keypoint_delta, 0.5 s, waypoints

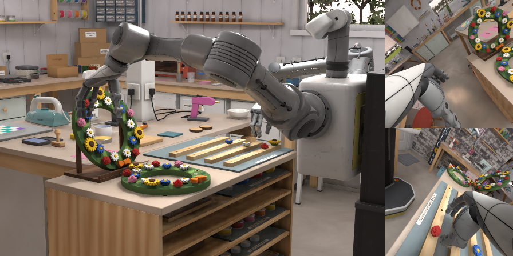R 288 467 2367, -1 100 0, -67 0 -75, 56, tips 13 15 134, 26 86 135, 7 87 136, -11 43 71. L -239 269 1595, 0 100 0, 84 0 -54, 104, tips 9 10 133, 25 -112 135, 6 -113 135, -11 -113 131. Base. Camera 1421, 0 19 98, 100 -1 0

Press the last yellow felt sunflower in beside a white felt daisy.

R559510579506501502495501500t500499500i500500501r500500500 L500500500 B500500500
